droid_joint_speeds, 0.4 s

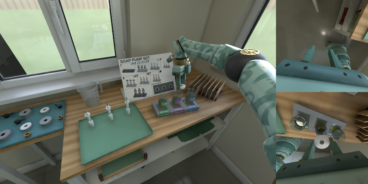R joints 109 44 -110 46 -122 120 -63, 566 -484 191, -21 -8 -97, 37 -93 0, 47. L joints 83 81 -62 118 139 -128 82, 401 403 227, 1 1 -100, -1 -100 -1, 46. Torso joints 282. Base. Head -24 37. Camera 168 -35 551, 73 -33 -60, -41 -91 0

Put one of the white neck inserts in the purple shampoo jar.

[-0.10, 0.02, 0.05, 0.03, 0.03, -0.11, 0.09, 0.66, 0.00, 0.00, 0.00, 0.00, 0.00, 0.00, 0.00, 0.58, 0.000, 0.000, 0.000, 0.000, 0.00, 0.00]
